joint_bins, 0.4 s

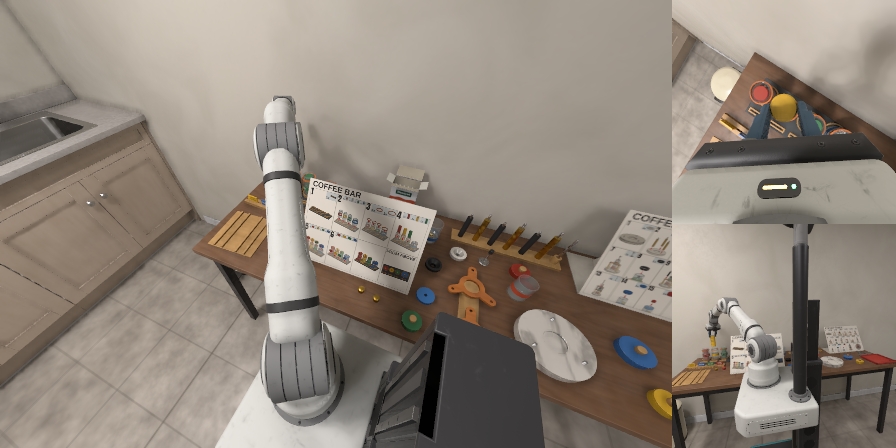R joints 57 54 51 3 47 -7, 513 -682 245, 29 -37 -88, -79 -62 0, 38. Torso joints 476. Base. Head -66 47. Camera -44 77 757, 28 -62 -73, -91 -41 0

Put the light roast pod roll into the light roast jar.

129 127 143 130 114 125 1 128 128 128 128 128 128
